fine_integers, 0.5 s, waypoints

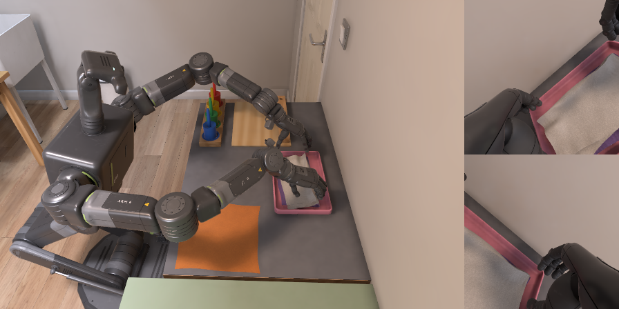R 751 5 82, 18 4 -98, 96 19 19, 47, tips 15 16 124, 21 78 125, 4 78 125, -13 79 122, -28 80 110. L 703 221 82, 2 0 -100, -100 -1 -2, 96, tips 15 9 124, 21 -102 125, 4 -102 125, -12 -103 122, -28 -101 104. Base. Camera 633 -726 891, -12 73 -67, 99 14 -4
75121,515,8196,19135,23362,2277,4711,1482,1590,12427,2104,7796,12503,388,7805,12523,-1273,7850,12178,-2769,8025,10967,70320,22135,8190,-22195,22040,-190,9600,1453,894,12384,2092,-10221,12535,397,-10237,12509,-1232,-10328,12183,-2789,-10097,10414,0,0,0

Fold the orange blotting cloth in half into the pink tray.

68319,-4846,9724,19900,24104,839,5590,1477,1177,12427,2106,8213,12502,386,8157,12525,-1274,8202,12178,-2780,8467,10898,64273,16521,9926,-21661,22633,-40,8337,1494,177,12431,2088,-9677,12588,399,-9578,12555,-1224,-9541,12178,-2763,-9389,10768,6,0,0
